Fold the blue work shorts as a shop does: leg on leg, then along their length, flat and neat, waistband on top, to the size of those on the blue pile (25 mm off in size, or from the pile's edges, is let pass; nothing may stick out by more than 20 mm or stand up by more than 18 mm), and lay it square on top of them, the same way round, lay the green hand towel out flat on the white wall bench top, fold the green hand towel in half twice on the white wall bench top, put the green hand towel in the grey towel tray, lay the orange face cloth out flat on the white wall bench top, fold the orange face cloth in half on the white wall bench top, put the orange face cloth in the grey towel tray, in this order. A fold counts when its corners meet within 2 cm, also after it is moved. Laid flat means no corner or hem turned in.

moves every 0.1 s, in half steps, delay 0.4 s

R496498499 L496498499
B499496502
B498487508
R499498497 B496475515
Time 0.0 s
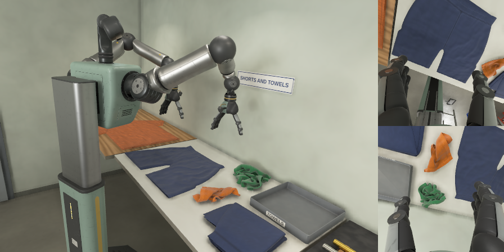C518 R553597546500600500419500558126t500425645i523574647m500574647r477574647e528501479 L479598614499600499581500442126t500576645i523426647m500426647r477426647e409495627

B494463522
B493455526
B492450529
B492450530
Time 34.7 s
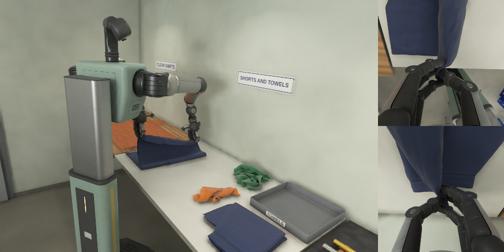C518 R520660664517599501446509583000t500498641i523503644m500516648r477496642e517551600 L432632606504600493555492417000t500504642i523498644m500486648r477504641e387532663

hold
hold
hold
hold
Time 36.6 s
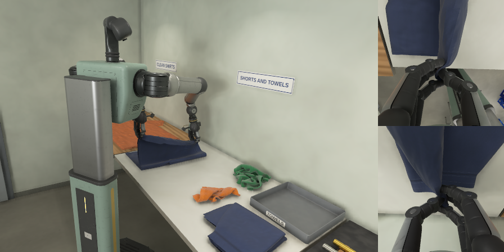C518 R521660664517599501446508583000t500498641i523503644m500516648r477496642e516551600 L432632607504600493555492417000t500504642i523498644m500486648r477504641e386533663

R496504501499498496500 L478512526499500497500
R496504501499498496500 L477514528497500497500
R496504501 L478516526
R496504501499500497500 L478518526498500499500
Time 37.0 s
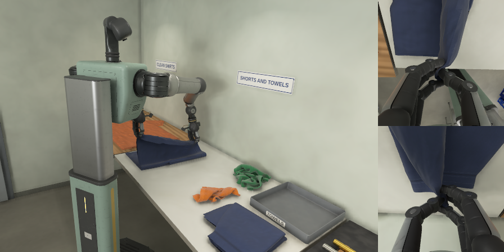C518 R520660664519598500446510584000t500498641i523503644m500516648r477496642e514552601 L429634613505600492555490417000t500504642i523498644m500486648r477504641e377534666

R497504501497500497500 L480522525497500497500
R497506503497500497500 L480526525497500497500
R494508504499500496500 L479530524
R495508502499500496500 L480532525499500497500
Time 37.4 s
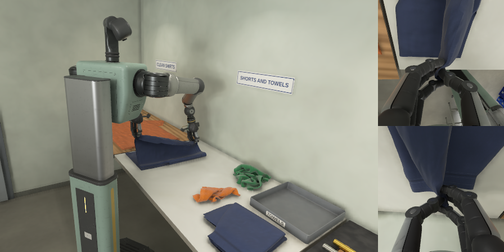C518 R519662665521598500446512583000t500498641i523503644m500516648r477496642e512553603 L424637619506599490554488417000t500504642i523498644m500486648r477504641e366537668

R497508501 L479536522496500499500
R497508501497500497500 L482536521496500499500
R497510503 L485536518
R497508503499498497500 L484536515499500497500
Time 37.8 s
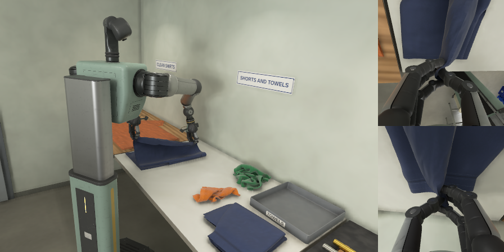C518 R519663666523597498446515583000t500498641i523503644m500516648r477496642e509554604 L421643624508599488554486417000t500504642i523498644m500486648r477504641e360540669

R497508501499498497500 L486534514499500497500
R498508499499500497500 L487536512499500497500e482518498
R498508499499500497500 L488536510498500499500e488518498
R500508500498500499500 L490536509498500499500e492520497
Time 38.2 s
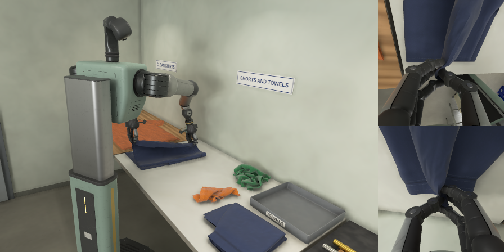C518 R518666667525597496447517583000t500498641i523503644m500516648r477496642e504557607 L417651629509599486554483417000t500504642i523498644m500486648r477504641e352546668

R500508500498500499500 L490536509498500499500e492520497
R499508497499500497500 L491534507498500499500e492520497
R499506496499500497500 L492528504e492520497
R501504498 L493524502498500499500i500507497e497518497
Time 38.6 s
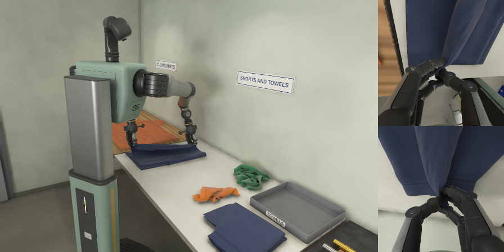C518 R517668668527596495446519582000t500498641i523503644m500516648r477496642e500560608 L415659632510598484554481418000t500504642i523498644m500486648r477504641e348550668

R501504496498498499500 L496520501e501512498
R501502496 L498516499e503510499
R501500496 L499510497e500506500
R502500494 L499504497e500504500
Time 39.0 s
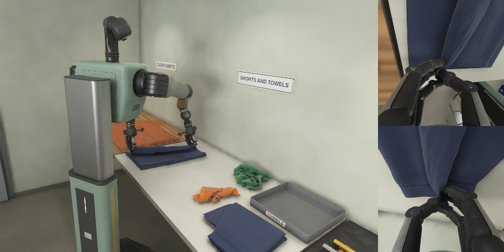C518 R517670668528596494447521582000t500498641i523503644m500516648r477496642e496563609 L413667634511598483553479418000t500504642i523498644m500486648r477504641e347555667

hold
hold
hold
L499496496
